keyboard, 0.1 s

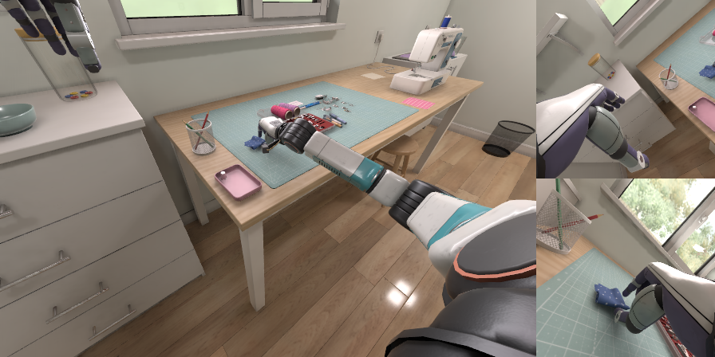R -20 373 646, -25 84 48, -39 -54 75, 9, tips 15 28 121, 15 69 123, 6 36 86, -9 32 78, -18 32 70. L -228 45 297, 0 100 0, 61 0 -79, 93, tips 15 10 122, 21 -103 119, 4 -105 123, -13 -106 119, -28 -102 98. Camera 1179, 0 65 76, 100 0 0

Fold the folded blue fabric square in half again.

R> a1 r1 z6
